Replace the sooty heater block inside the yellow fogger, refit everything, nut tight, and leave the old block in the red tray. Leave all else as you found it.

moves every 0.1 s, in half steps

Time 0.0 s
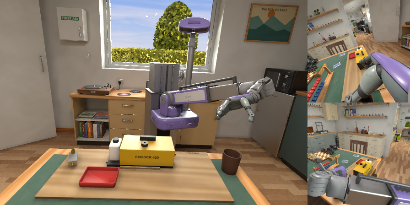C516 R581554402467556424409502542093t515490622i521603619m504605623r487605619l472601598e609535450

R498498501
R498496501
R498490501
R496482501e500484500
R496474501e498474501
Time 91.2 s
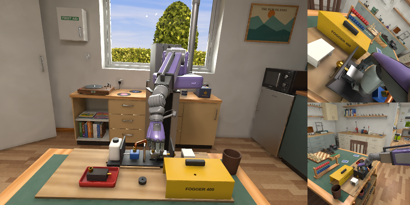C516 R509602407501600502502502400029t515524622i524568623m506569623r492528565l483531557e510542457

Rr500500501l499500500
Ri500501500m500501500r499500500
Rt500499500r500500499
Rt500498500i500502500m500503500l501500500
Rt500494500i500506500m500506500r500500503l500500502
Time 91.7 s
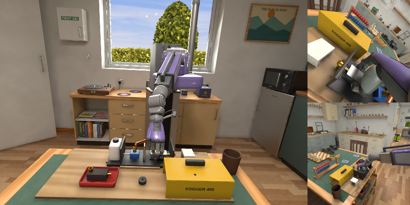C516 R509602408501600502502502400035t515522622i524571623m506572623r492528566l483531557e510542457

Rt500493500i500510499m500509499r500501506l500500508
Rt500495500i500506499m500506499l500500506
Ri500503500r499502508l500502510
Rt501500500r499502505
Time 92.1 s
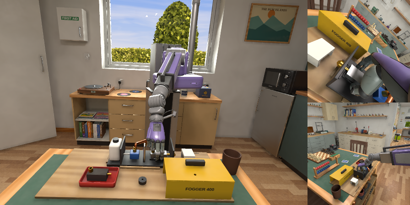C516 R509602408501600502502502400047t515516622i524579623m506579623r492529572l482531564e510542457

R500496500t500501500m500499500r499502505
R500488500i500499500
R500474500t500498500i500502500m500502500l500500502
R501456502t500494500i500506500m500506500l500500502
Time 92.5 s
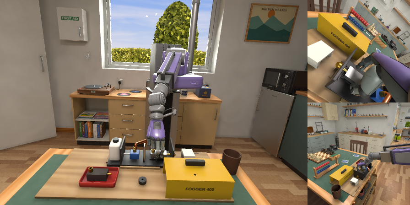C516 R509599407501600502502502400048t515516622i524579623m506579623r491531578l482532569e510540457

R504442501t500491500i500509500m500510500
R519432501t500490500i500509499m500510500
R538432504500498500500
R566450506
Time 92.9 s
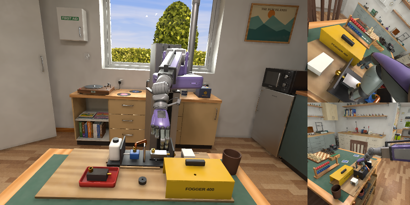C516 R513587408501600502503502400067t515506622i524588622m506589623r491531578l482532570e513529458

R589472506498498501500
R597500506
R595520506498498501500
R585538507
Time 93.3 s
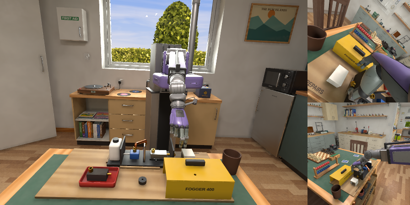C516 R534587409499600501504501400070t515505622i524589622m506590623r491531578l482532570e529528460

R564548505
R538546504
R517536501
R504518501
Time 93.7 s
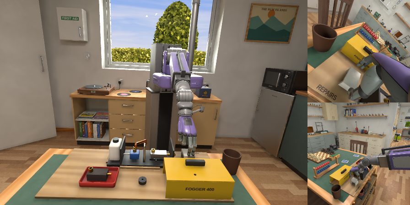C516 R541595409500600501504501400070t515505622i524589622m506590623r491531578l482532570e536536460

hold
hold
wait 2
R500498500498500501500
R500500500
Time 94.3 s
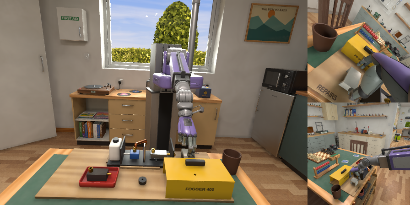C516 R541596409500600500504500400070t515505622i524589622m506590623r491531578l482532570e537536460

R499514502
R499526502t500501500i500492501m500498500
R499532502500498500500t500504500i500489501m500495500
R498528501m500495500
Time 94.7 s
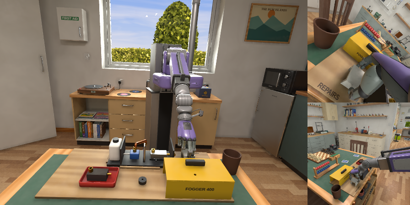C516 R541601409500600500505500400062t515507622i524582623m506587623r491531578l482532570e536540460

R498518501t500504500m500495500
Rt500503500i500496500m500495500
Rt500498500i500502500m500495500
R500498500m500495500
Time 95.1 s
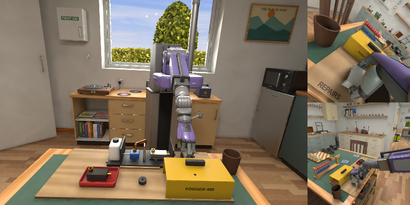C516 R541602409500600500505500400058t515508622i524580623m506581623r491531578l482532570e536542460

R500494500m500495500
R500490500m500495500
R499488502i500502500m500495500
R499486502t500501500m501500500
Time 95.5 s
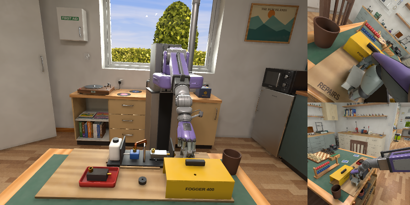C516 R541601409500600500505500400059t515506622i524582623m506577623r491531578l482532570e536541460

Rt500508500i499498500m500498499r500499498l501500500
Rt501515499i499493500m500495499r500499496l501499497
R500498500t501517499i499492500m500491498l502499496
Ri500494500m500489498r500499496
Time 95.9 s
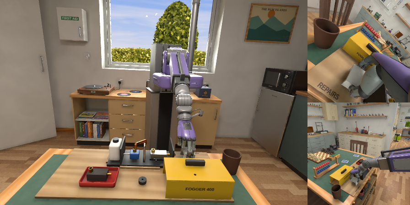C516 R541600409500600500505500400054t516511622i523580623m506579623r491530575l483531567e536540460

R500496500t500516498i500491499m500485497r500499496l502500496
R498480501r500499496l501499496
R494460500r500499496l501499496
R485432500t499518497m499487497r500499496l501499496
